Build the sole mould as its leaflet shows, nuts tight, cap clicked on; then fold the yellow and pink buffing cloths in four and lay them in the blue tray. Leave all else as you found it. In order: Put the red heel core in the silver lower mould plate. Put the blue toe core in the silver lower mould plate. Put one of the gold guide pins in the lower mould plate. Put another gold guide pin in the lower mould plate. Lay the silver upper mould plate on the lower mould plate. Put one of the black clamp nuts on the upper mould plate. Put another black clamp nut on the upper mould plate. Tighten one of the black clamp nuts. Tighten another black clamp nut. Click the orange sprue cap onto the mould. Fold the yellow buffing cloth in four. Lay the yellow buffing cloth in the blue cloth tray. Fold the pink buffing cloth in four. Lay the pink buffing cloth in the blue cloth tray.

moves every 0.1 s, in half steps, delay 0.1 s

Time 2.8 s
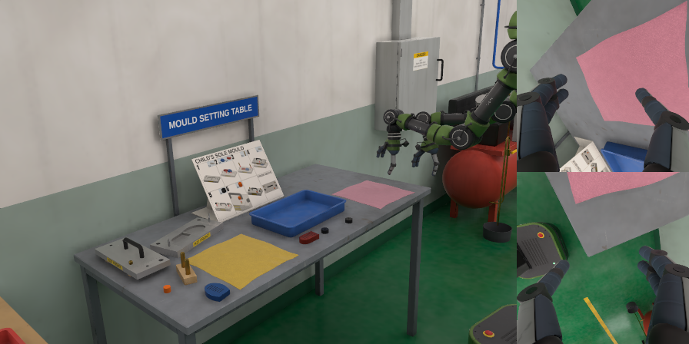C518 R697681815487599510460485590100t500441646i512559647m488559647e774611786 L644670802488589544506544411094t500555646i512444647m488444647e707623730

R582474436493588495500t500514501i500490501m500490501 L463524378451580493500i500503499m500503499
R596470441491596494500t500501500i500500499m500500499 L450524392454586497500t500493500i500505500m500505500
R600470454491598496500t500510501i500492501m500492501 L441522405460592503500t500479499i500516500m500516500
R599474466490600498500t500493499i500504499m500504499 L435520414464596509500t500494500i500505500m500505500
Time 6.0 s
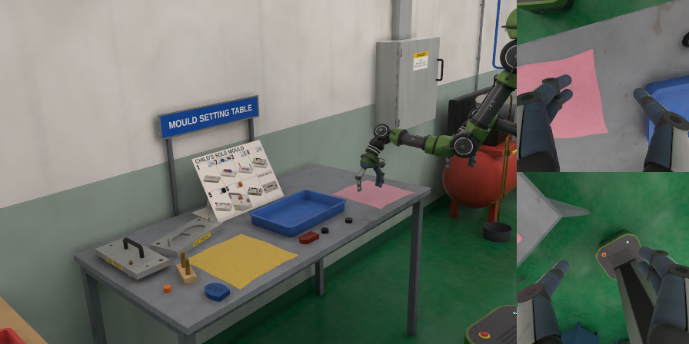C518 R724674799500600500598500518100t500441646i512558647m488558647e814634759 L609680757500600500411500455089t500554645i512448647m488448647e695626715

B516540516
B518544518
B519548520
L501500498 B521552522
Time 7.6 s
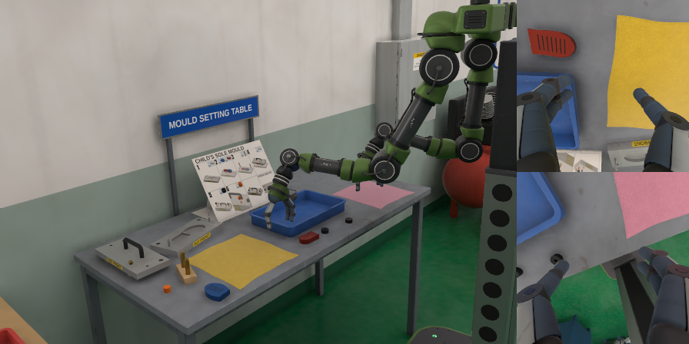C518 R603674741500600500589500545100t500441646i512558647m488558647e698634726 L504680667500600500427500432089t500554645i512448647m488448647e596626649

B524562526
B524560525
B523556524
B521553522
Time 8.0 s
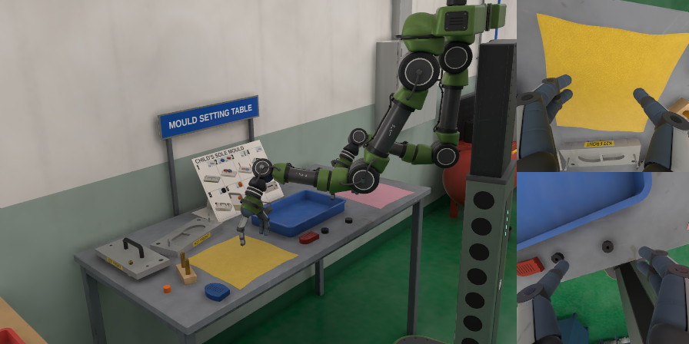C518 R574674719500600500586500552100t500441646i512558647m488558647e670634712 L481680638500600500433500426089t500554645i512448647m488448647e574626628

B519549520
B518545518
B516539517
B514534515
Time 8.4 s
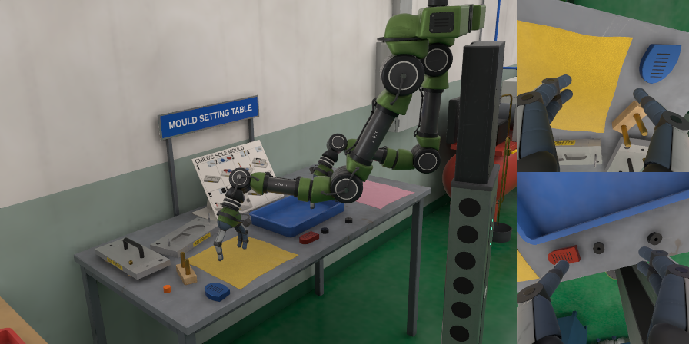C518 R552674701500600500582500557100t500441646i512558647m488558647e650634700 L464680615500600500437500422089t500554645i512448647m488448647e559626611

B512529512
B510524510
B508518508
B506513505
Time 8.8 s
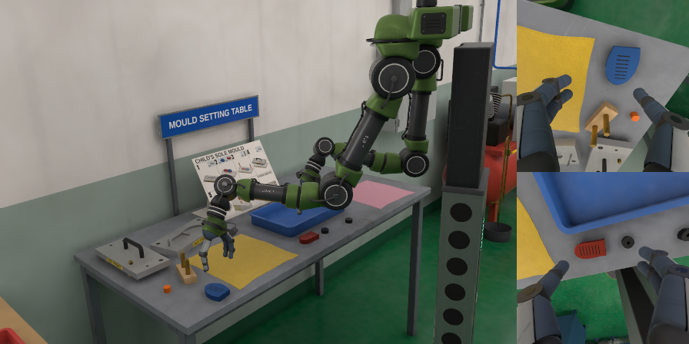C518 R540674690500600500580500560100t500441646i512558647m488558647e639634693 L455680601500600500440500420089t500554645i512448647m488448647e551626601

B503507502
hold
hold
hold
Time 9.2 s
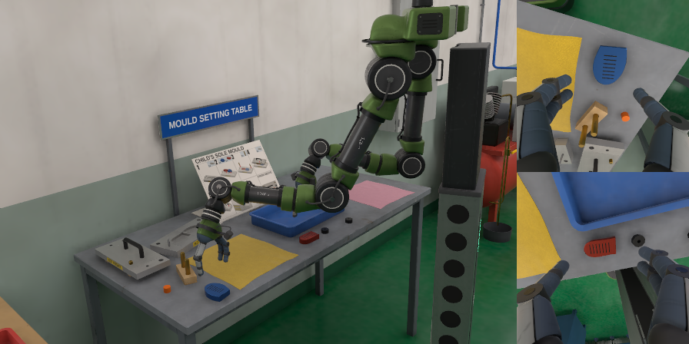C518 R538674687500600500580500560100t500441646i512558647m488558647e637634692 L453680598500600500440500420089t500554645i512448647m488448647e550626599

hold
hold
hold
hold
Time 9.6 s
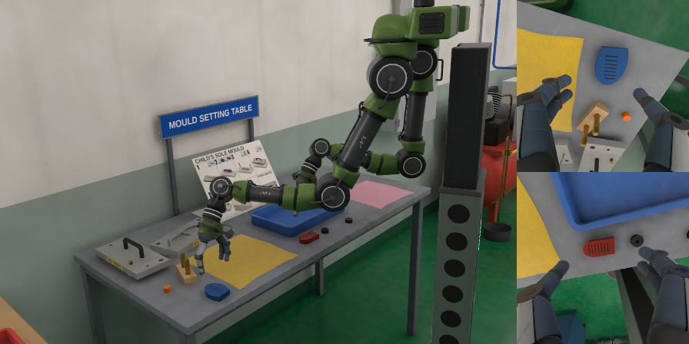C518 R538674688500600500580500560100t500441646i512558647m488558647e637634692 L454680598500600500440500420089t500554645i512448647m488448647e550626600

hold
hold
R504520495 L507514494
R503544488 L508532486
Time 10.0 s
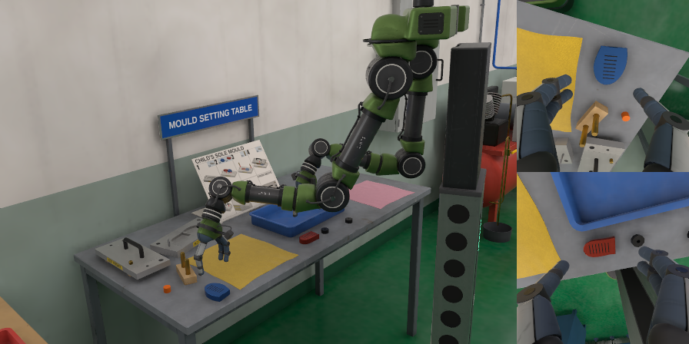C518 R538674687500600500580500560100t500441646i512558647m488558647e637634692 L453680598500600500440500420089t500554645i512448647m488448647e550626599

R504576480500498500500 L510556476500498500500
R503594475 L510568470
R504596478 L510572474
R503586482 L509566482
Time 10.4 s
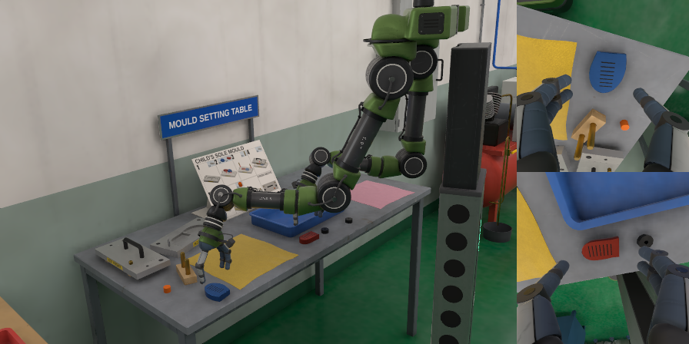C518 R538686684500600500579499561100t500441646i512558647m488558647e638634692 L455689594500600500441500419089t500554645i512448647m488448647e551626598

R504570491 L508554490
R503556497 L506542496
R503536499 L503526499
L502514501
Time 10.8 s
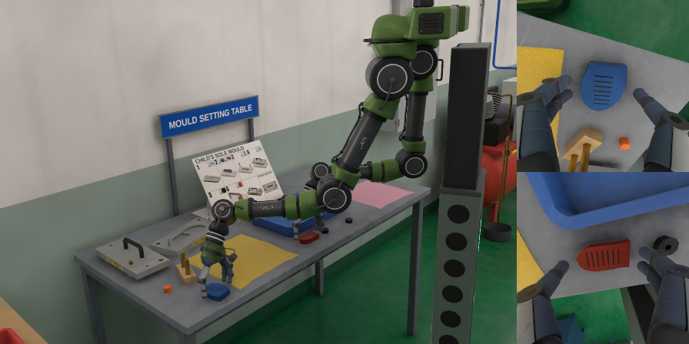C518 R538698683500600500579499561100t500441646i512558647m488558647e638634692 L455699592500600500441500419089t500554645i512448647m488448647e550626598

hold
R502500501
hold
hold
R503500499t500504500i500495500m500495500 Lt500494500i500504499m500504499
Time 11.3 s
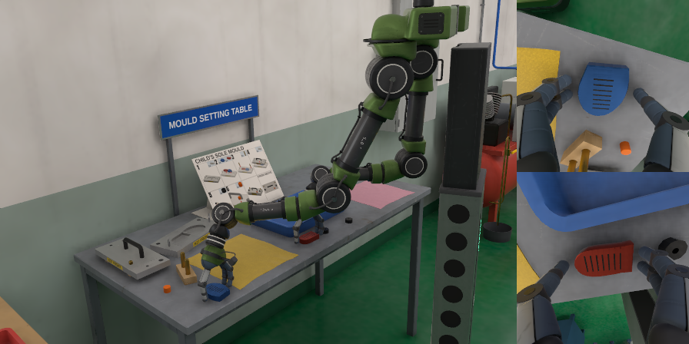C518 R538700682500600500579500561100t500441646i512558647m488558647e638634692 L455700592500600500441500419089t500554645i512448647m488448647e550626598

R503502499 L504500501
Rt500504500i500495500m500495500 Li500504500m500504500
Rt500505500i500495500m500495500 Lt500495500i500505500m500505500
Ri500495500m500495500 L502498501t500495500i500506500m500506500
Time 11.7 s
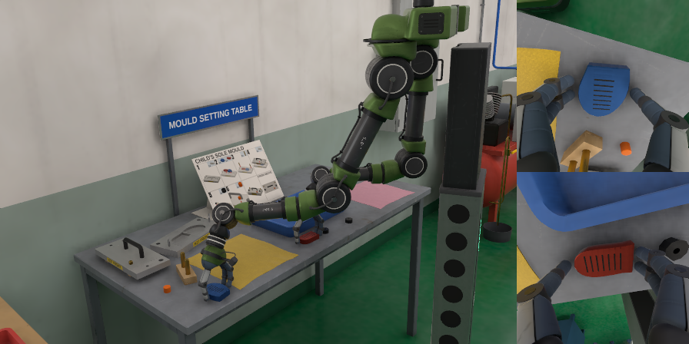C518 R538700682500600500579500561090t500446646i512553646m488553646e638634692 L455700592500600500441500419078t500548645i512453647m488453647e550626598

Rt500505500i500495500m500495500 Lt500495500i500505500m500505500
Rt500505500i500495500m500495500 Lt500495500i500505500m500505500
Rt500505500i500495500m500495500 Lt500495500i500505500m500505500
Rt500505500i500499500m500499500 Lt500495500i500505500m500505500
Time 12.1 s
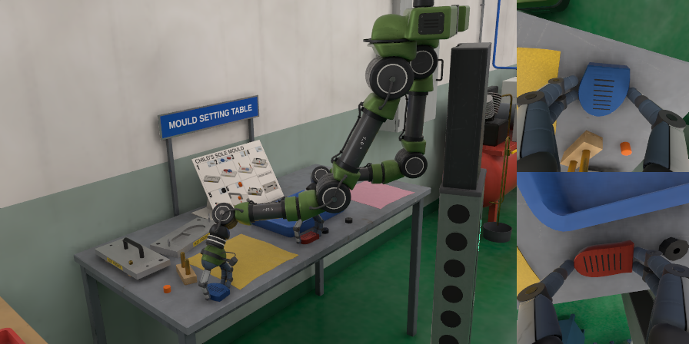C518 R538700682500600500579500561080t500451646i512548646m488548646e638634692 L455700593500600500441500419066t500542645i512459646m488459646e550626598

Rt500504500i500497500m500497500 Lt500500501i500505500m500505500
Rt500510500i500492500m500492500 Lt500501500i500505500m500500501
R504494501t500516499i500486500m500486500 Lt500496500i500502500m500502500
R504474501t500517499i500486500m500486500 Lt500488498i500506499m500507499
R501448503500498500500t500519498i500485499m500485499 L502494501t500481497i500510499m500512498
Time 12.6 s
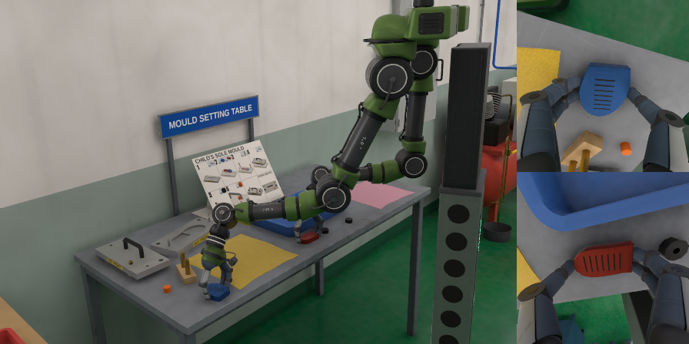C518 R538699682500600500579500561077t500452645i512547647m488547647e638634692 L455700593500600500441500419063t500541646i512462647m488460647e550626598

R491416507500492500500 L506474502t500481496i500512498m500513498
R479394515500486500500 L512452509499502502500t500482497i500513498m500515498
R462386530500480500500 L538442528501514503500i500514498
R446392543500474500500 L568448551501530503500
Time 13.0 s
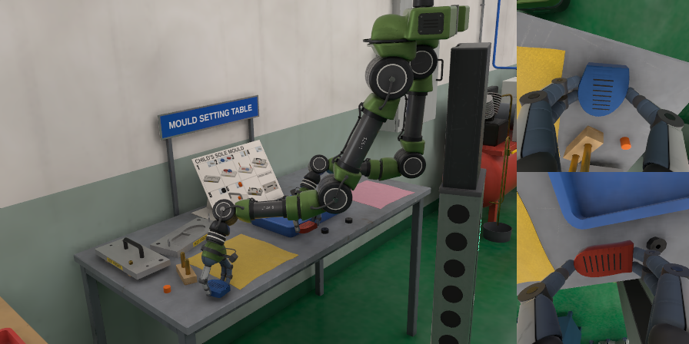C518 R535684684500600500575500566077t500453645i512547647m488547647e635634692 L457695594499600500439500420061t500539645i512462646m488460647e553627598

R425420558500472500500 L593462569503546503500
R410450570500470500500 L606474581503558503500
R401476577500472500500 L611484585506564502500
R401488575500472500500 L611488585506566502500
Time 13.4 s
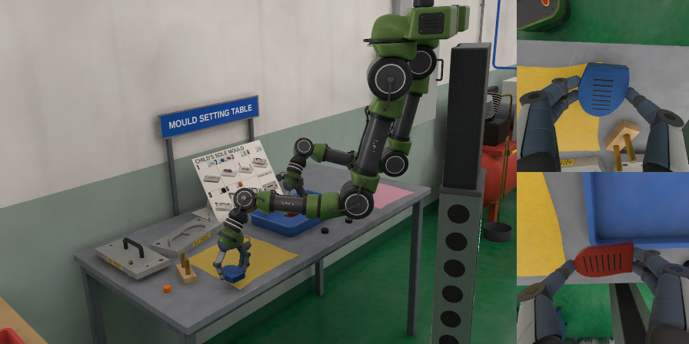C518 R521674695500600500563500577077t500453645i512547647m488547647e617632695 L473690606498600502419500441061t500539645i512462647m488460647e573633597

R417494564500478500500 L611488585506568502500
R438496547499482502500 L611488585506568500500
R466496527 L611488583506568500500
L611488583508568501500
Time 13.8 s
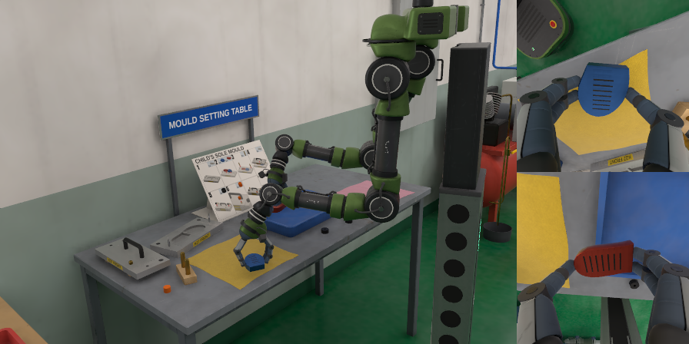C518 R509674704500600500554500584077t500453645i512547647m488547647e603627700 L491689620499600505403500476061t500539645i512462647m488460647e591634593

R496496505 L611488585509568499500
L611490585509568499500
L607490583507566498500
L602492579507562498500
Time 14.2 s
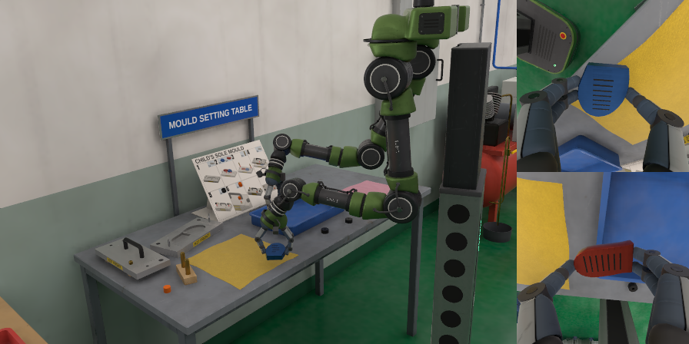C518 R508674704500600500554500584077t500453645i512547647m488547647e602626700 L509687634502600509401500515061t500539645i512462647m488460647e602633587

L586492566505552498500
L566494550505540498500
L539496531503526497500
L522496515
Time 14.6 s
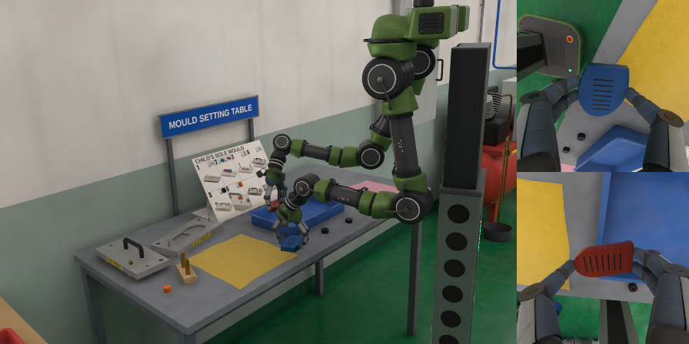C518 R508674704500600500554500584077t500453645i512547647m488547647e602626700 L521686643505599510408500540061t500539645i512462647m488460647e606632582

hold
hold
L502498501
hold
hold
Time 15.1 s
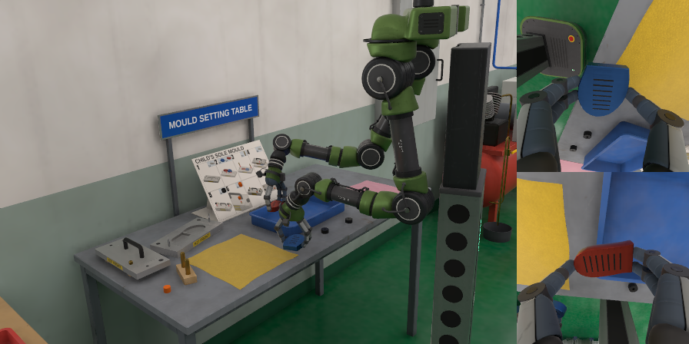C518 R508674704500600500554500584077t500453645i512547647m488547647e602626700 L522686644506599510409501542061t500539645i512462647m488460647e606632582

hold
hold
L500498500
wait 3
L513498520497504503500
L524498542494510504500
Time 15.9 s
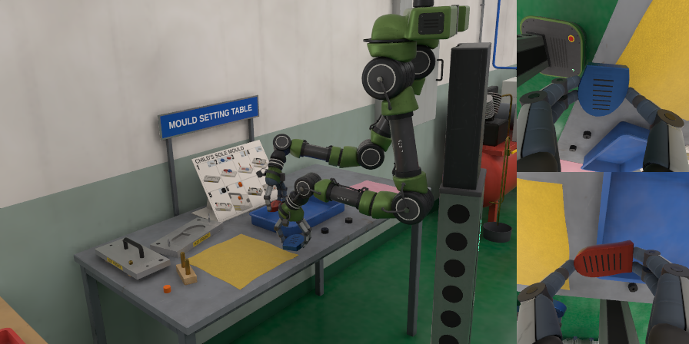C518 R508674704500600500554500584077t500453645i512547647m488547647e602626700 L522686645506599510409501542061t500539645i512462647m488460647e605632582

L538498571489516506500
L548496586486518507500
L547496583488518508500
L538496567491514507500
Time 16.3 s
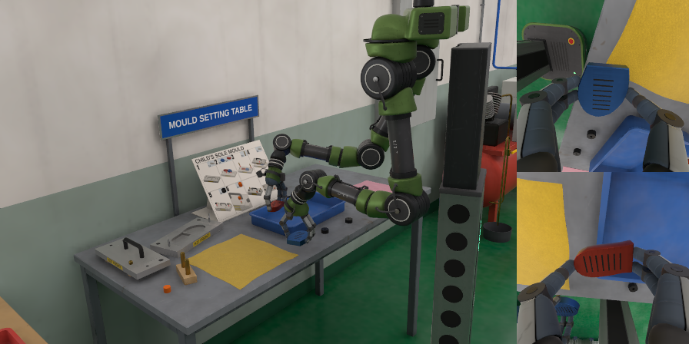C518 R508674704500600500554500584077t500453645i512547647m488547647e602626700 L528686657502600503414500550061t500539645i512462647m488460647e599633582

L523498539494510504500
L512498520
hold
hold
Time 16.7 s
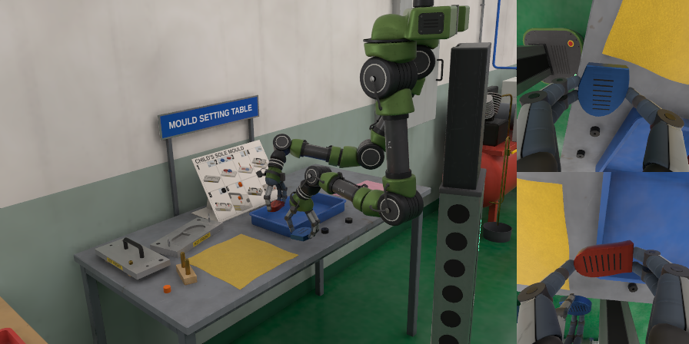C518 R508674704500600500554500584077t500453645i512547647m488547647e602626700 L531686662500600500416500554061t500539645i512462647m488460647e597633583

hold
B502501500
B508505500
B516511501
B525518502
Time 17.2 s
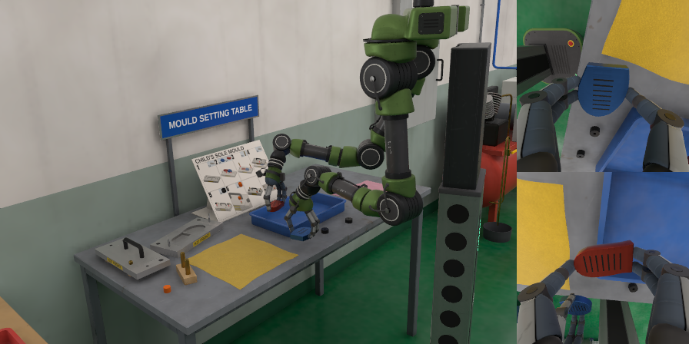C518 R507673704499600500554501584077t500453645i512547647m488547647e598626700 L529686662500600500416500554061t500539645i512462647m488460647e593633583

R493500497501500498500 B533524502
B540528502
R495500496 B546532502
B550535502
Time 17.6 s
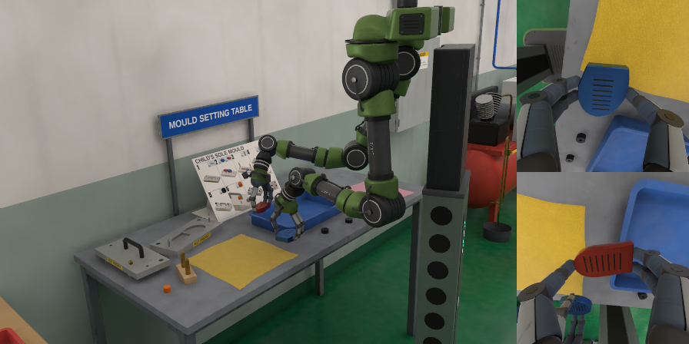C518 R488674701500600500553500585077t500453645i512547647m488547647e578626697 L510686659500600500416500554061t500539645i512462647m488460647e573633580

B553538502
B555539503
B556540503
B556539503
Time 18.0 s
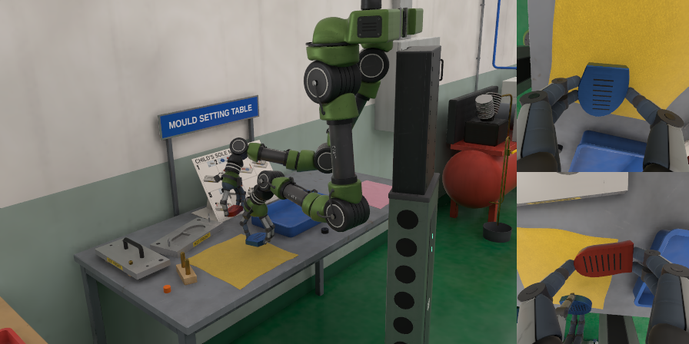C518 R459674696500600500553500585077t500453645i512547647m488547647e549626692 L482686654500600500415500553061t500539645i512462647m488460647e545633575

B554538503
B551535503
B546532502
B540528502
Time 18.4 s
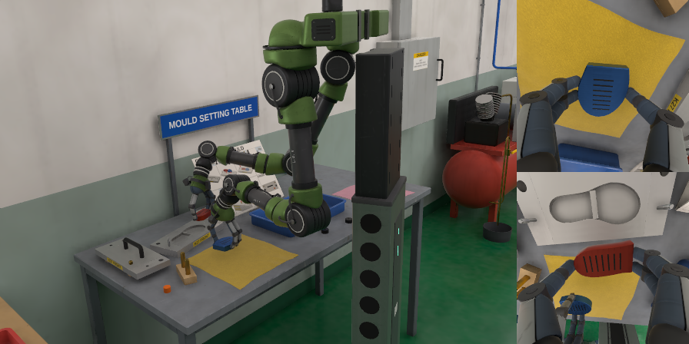C518 R431674691500600500552500585077t500453645i512547647m488547647e522626688 L454686649501600500415501552061t500539645i512462647m488460647e519633571

B533524502
B525518501
B517512501
B509506501
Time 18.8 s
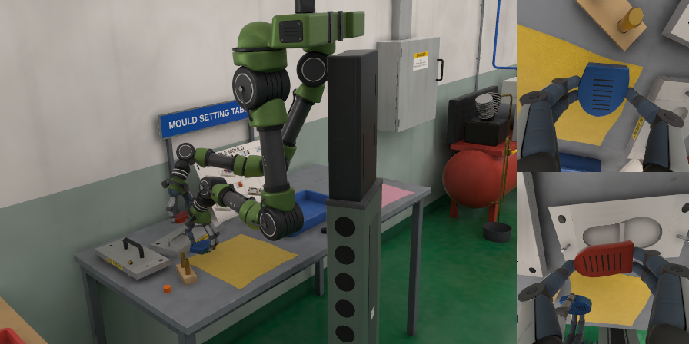C518 R414674687500600500552500586077t500453645i512547647m488547647e508626686 L438686646501600500415501552061t500539645i512462647m488460647e506633568

hold
hold
hold
hold
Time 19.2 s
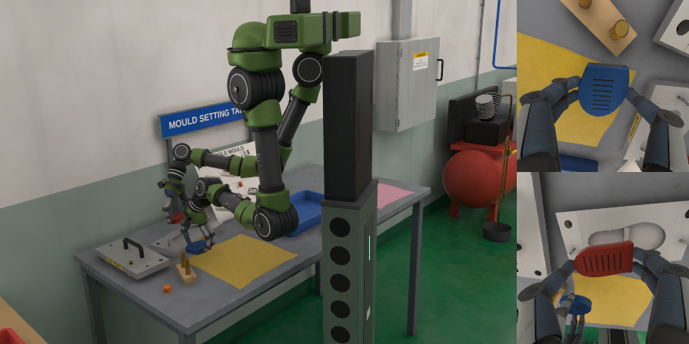C518 R414674687500600500552500586077t500453645i512547647m488547647e507626686 L437686646500600500414500552061t500539645i512462647m488460647e505633568

hold
L498498499
hold
hold
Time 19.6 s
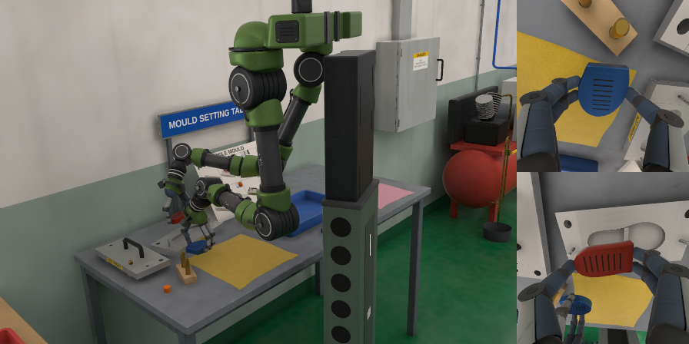C518 R413674687500600500552500586077t500453645i512547647m488547647e507626686 L436686646501600500414501552061t500539645i512462647m488460647e505633568

hold
hold
hold
hold
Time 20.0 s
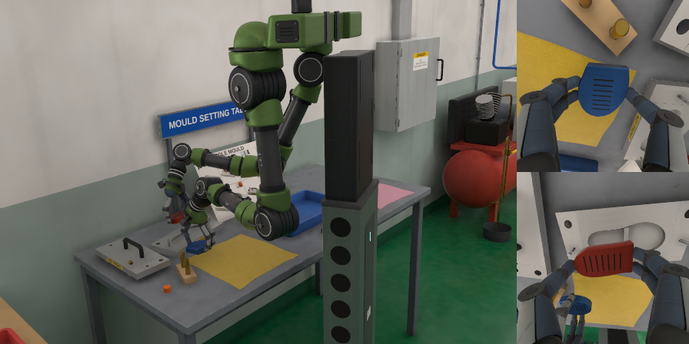C518 R413674687500600500552500586077t500453645i512547647m488547647e507626686 L437686646500600500414500552061t500539645i512462647m488460647e505633568

R497518501
R496538500
R495552502
R495550502
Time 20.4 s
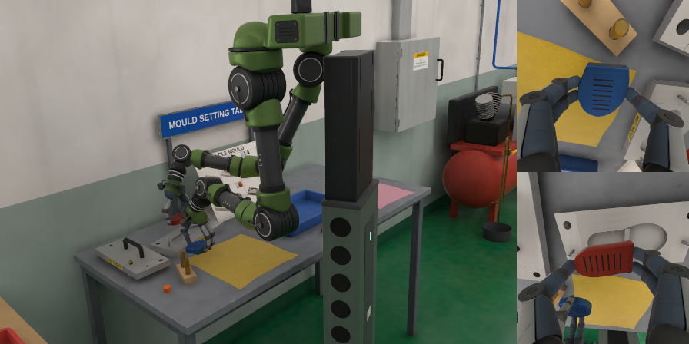C518 R413678687500600500552500586077t500453645i512547647m488547647e506626686 L437686646501600500414500552061t500539645i512462647m488460647e505633568

R497544501
R500534500
R503522499
hold
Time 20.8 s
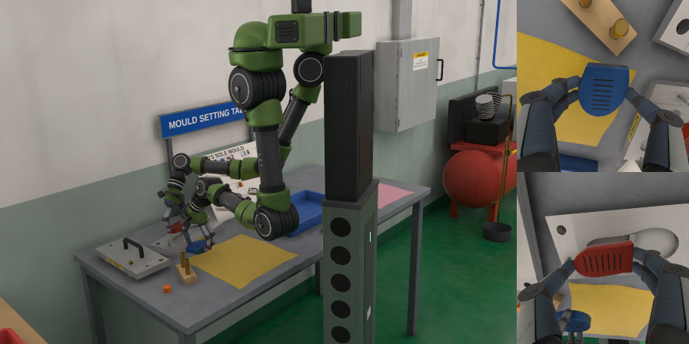C518 R412685688500600500552500586077t500453645i512547647m488547647e506626686 L437686646501600500414500552061t500539645i512462647m488460647e505633568

R503502499
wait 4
R500496500
hold
hold
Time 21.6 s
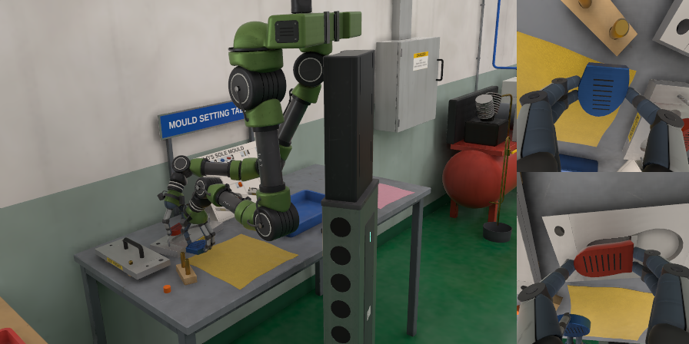C518 R412686688500600500552500586077t500453645i512547647m488547647e506626686 L437686646501600500414500552061t500539645i512462647m488460647e505633568

hold
R507514503501500503500
R512528507503502503500
R513536510
R510532508503502503500
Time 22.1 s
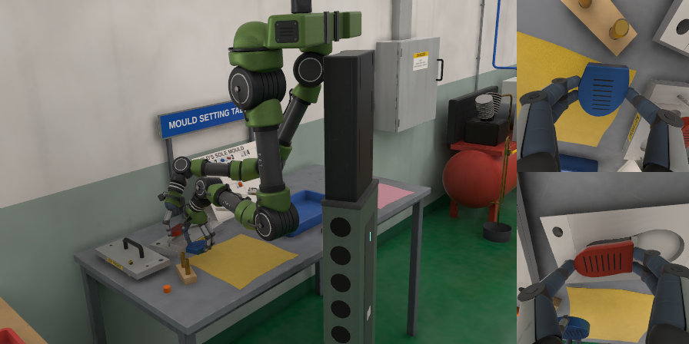C518 R412689688499600501552500585077t500453645i512547647m488547647e507626686 L437686646501600500414500552061t500539645i512462647m488460647e505633568

R505528504
R504522500
R503514499
hold
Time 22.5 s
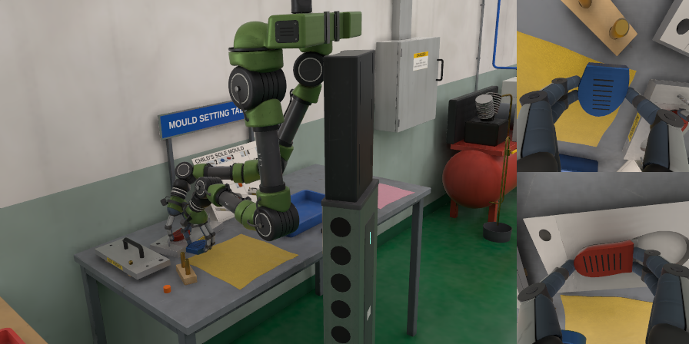C518 R413694689498600502553500585077t500453645i512547646m488547647e508626686 L437686646501600500414500552061t500539645i512462647m488460647e505633568

R503504499
hold
hold
hold
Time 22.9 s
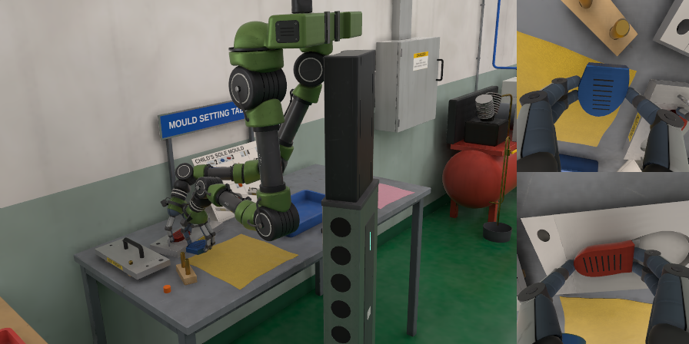C518 R413694689498600502553500585077t500453645i512547646m488547647e508626686 L437686646500600500414500552061t500539645i512462647m488460647e505633568

R502504501t500509500i500492500m500492500
Rt500499500i500499500m500499500
Rt500498500i500501500m500501500
Rt500497500i500503500m500503500
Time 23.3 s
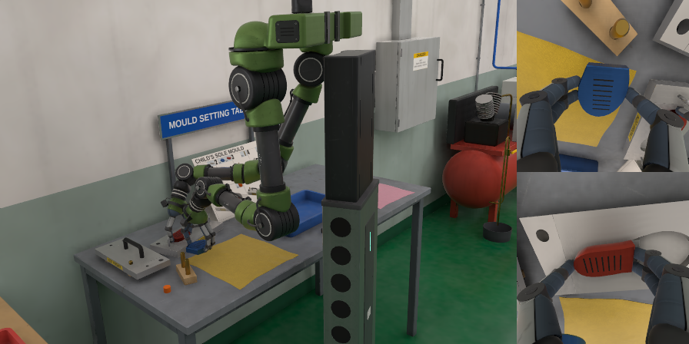C518 R413694689498600502553500585080t500451645i512548646m488548646e507626686 L437686646501600500414500552061t500539645i512462647m488460647e505633568

Rt500497500i500504500m500504500
Rt500494500i500506500m500507500
Rt500496500i500504500m500507500
Rm500507500
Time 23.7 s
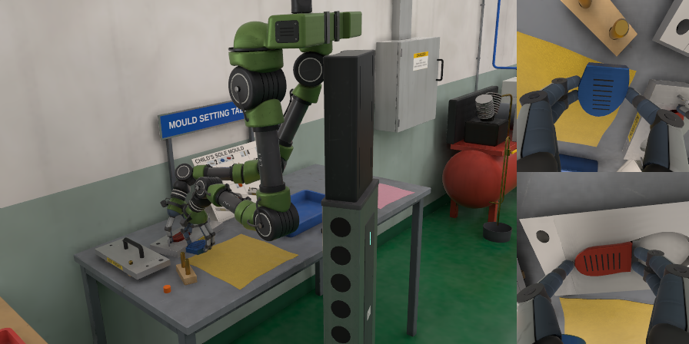C518 R413695689498600502553499585090t500446645i512553646m488553647e507626686 L437686646501600500414500552061t500539645i512462647m488460647e505633568

Rm500502500
Rm500499500
Rm500498500
Rm500498500
R503486499
R503462499
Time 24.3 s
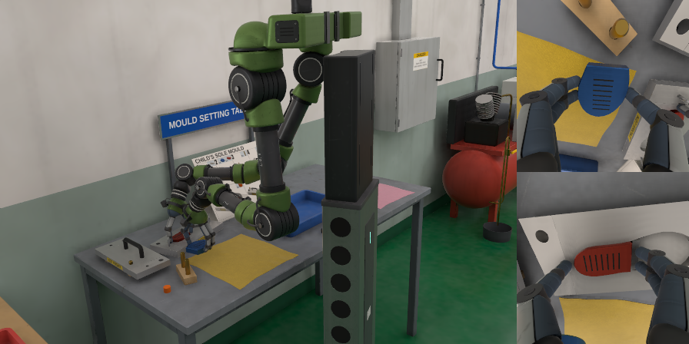C518 R413695689498600502553500585091t500445645i512553646m488554646e507626686 L437686646501600500414500552061t500539645i512462647m488460647e505633568

R518440498500502500500
R548430498500506500500
R583438496498512499500
R612454495498518499500
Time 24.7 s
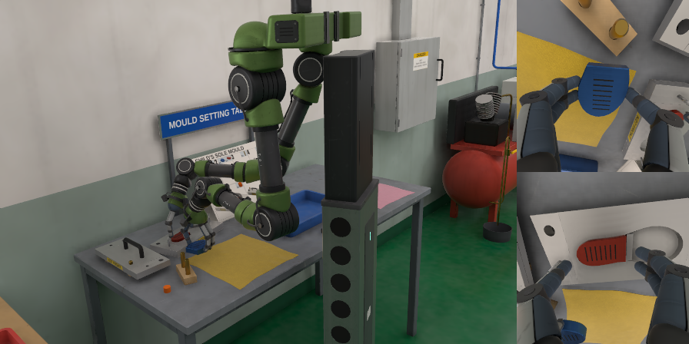C518 R417686689498600501554500584091t500445645i512553646m488554646e515629685 L437686646501600500414500552061t500539645i512462647m488460647e505633568

R629470495499522497500
R636480494501524498500
R638482494499526497500
R638484494498526499500
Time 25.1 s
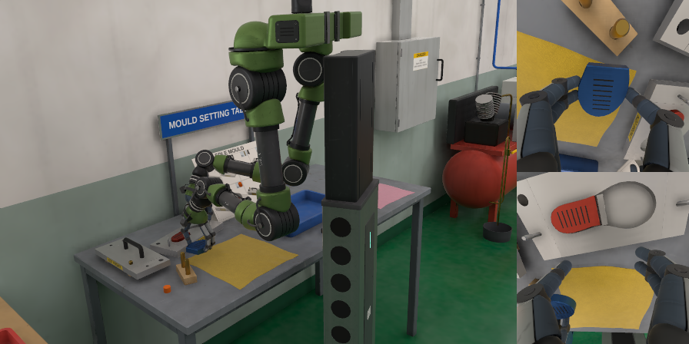C518 R437681688498600501564500577091t500445645i512553646m488554646e536634680 L437686646501600500414500552061t500539645i512462647m488460647e505633568

R638484494498526499500 L499496513
R638484494501526498500 L496494533
R636482494501526498500 L489494565
R636482494501526498500 L483492592
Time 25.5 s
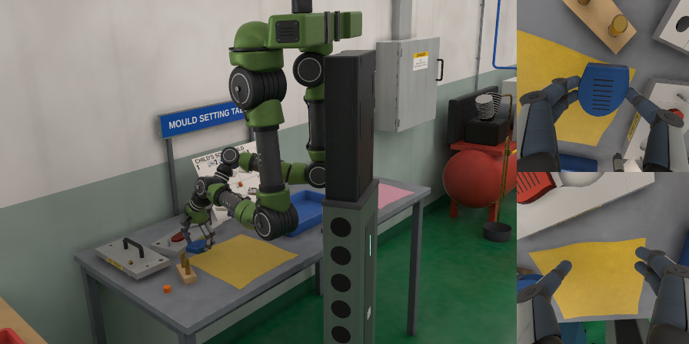C518 R463678687499600501576500565091t500445645i512553646m488554646e559633674 L436686650500600500414500552061t500539645i512462647m488460647e502634572

R634484493499526497500 L478492614i500515497
R631484494498524499500 L478490627
R616486495498522499500 L478490631
R595488495500518500500 L478488631
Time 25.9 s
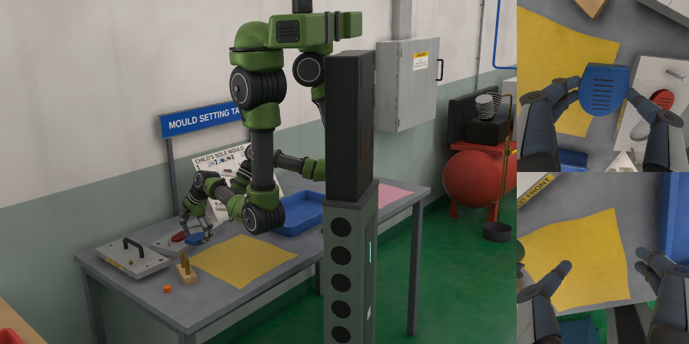C518 R484675686499600500585501553091t500445645i512553646m488554646e580626665 L432685670501600500414501552061t500539645i512462646m488460647e492634587

R564490495501512498500 L476488630
R536494497 L476488630502502501500
L476488626
L478490620
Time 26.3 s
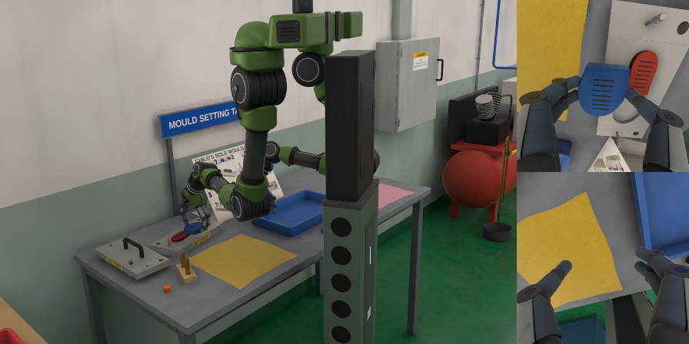C518 R492674686500600500587500549091t500445645i512553646m488554646e587622660 L429684689500600500415501552061t500539645i512462646m488460647e483629606

L481492602
L485494580
L492500553
L496510531
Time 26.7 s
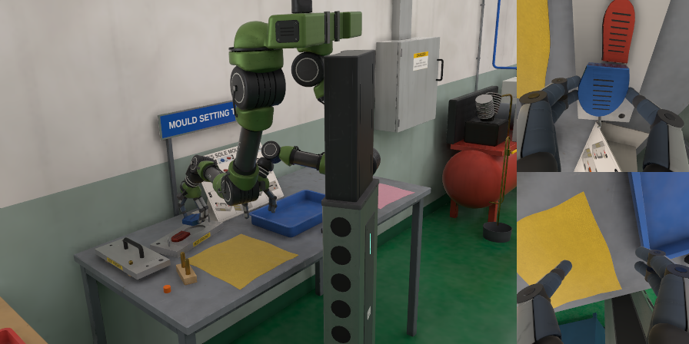C518 R492674686500600500587500549091t500445645i512553646m488554646e587622660 L425683707500600500415501552061t500539645i512462646m488460647e477623620

L499516514
hold
hold
hold
